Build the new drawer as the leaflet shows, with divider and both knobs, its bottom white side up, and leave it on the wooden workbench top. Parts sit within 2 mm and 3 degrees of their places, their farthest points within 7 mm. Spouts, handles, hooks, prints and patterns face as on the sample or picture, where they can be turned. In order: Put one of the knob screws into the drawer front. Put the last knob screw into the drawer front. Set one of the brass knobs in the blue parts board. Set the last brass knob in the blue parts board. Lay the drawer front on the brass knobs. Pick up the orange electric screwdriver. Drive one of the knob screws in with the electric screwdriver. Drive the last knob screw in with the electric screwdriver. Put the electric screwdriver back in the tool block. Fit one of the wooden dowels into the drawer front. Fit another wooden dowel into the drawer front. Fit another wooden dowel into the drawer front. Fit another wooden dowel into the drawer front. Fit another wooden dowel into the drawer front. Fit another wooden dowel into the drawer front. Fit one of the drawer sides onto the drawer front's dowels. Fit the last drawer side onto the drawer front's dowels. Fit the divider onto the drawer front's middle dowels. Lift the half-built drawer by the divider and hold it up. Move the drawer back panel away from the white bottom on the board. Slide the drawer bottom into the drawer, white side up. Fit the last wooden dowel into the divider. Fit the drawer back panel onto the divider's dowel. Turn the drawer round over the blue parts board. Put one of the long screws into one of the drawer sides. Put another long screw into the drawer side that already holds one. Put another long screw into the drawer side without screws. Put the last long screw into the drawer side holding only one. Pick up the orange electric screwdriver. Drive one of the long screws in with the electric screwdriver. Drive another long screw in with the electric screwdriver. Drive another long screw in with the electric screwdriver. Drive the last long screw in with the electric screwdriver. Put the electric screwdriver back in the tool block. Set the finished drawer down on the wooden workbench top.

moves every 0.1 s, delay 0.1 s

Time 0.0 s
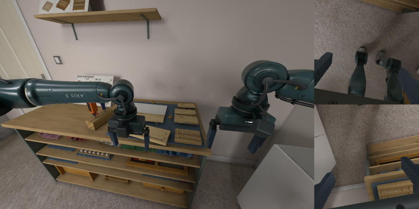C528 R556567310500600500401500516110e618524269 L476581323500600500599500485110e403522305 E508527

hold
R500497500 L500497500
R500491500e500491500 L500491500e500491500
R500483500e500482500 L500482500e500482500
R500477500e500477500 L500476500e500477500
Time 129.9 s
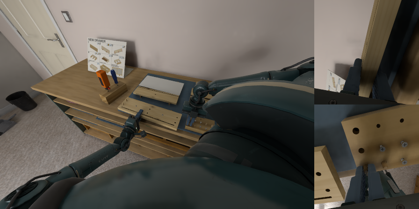C546 R545625335494598484594500466006e607537312 L478625358537500593500600500018e423586253 E460546

hold
hold
hold
R500492501
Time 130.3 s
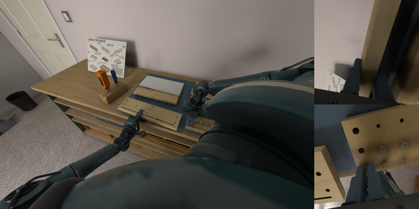C546 R545625335494598484594500466006e607537312 L478625358537500593500600500018e423586253 E460546

R499484501
R495478502
R489477503
R475484507
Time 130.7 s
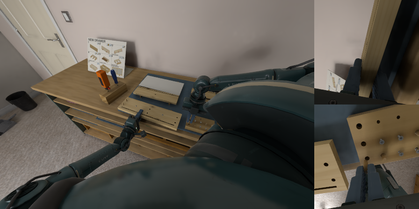C546 R544618336494598484594500465006e608536311 L478625359537500593500600500018e423586253 E460546

R461492511
R454496514
R452496514
R452496514
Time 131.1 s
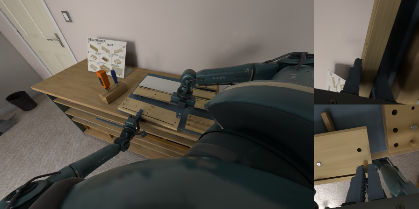C546 R527614341494598483594500466006e599538322 L478625358537500593500600500018e423586253 E460546

R452496514
R452496514e460503530
R452496514e458500527
R453496514e457500523
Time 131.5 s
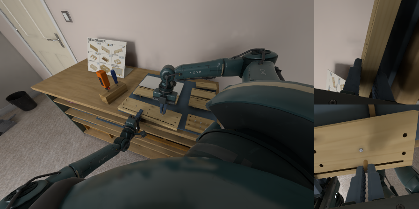C546 R506612347494598483594500465006e583541337 L478625358537500593500600500018e423586253 E460546

R455496513e458501519
R463500511
R472504508
R485510504
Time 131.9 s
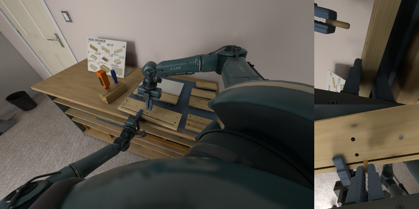C546 R488612352494598484594500465006e565541346 L478625358537500593500600500018e424586253 E460546

R495513502
R500510501
hold
hold
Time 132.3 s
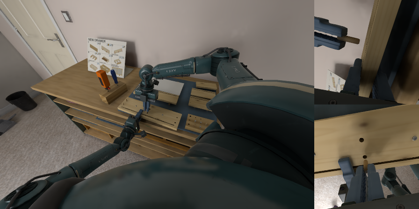C546 R486616353494598484594500465006e560543347 L478625358537500593500600500018e423586253 E460546

hold
R501503502
R502506504500500499500
R501507502
R499506499
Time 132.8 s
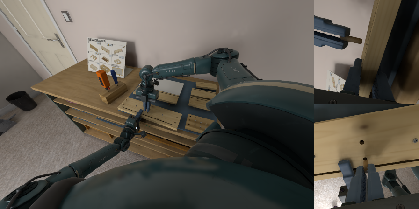C546 R486617354494599484594500465006e560544347 L478625358537500593500600500018e423586253 E460546

R499508498
R500509500
hold
hold
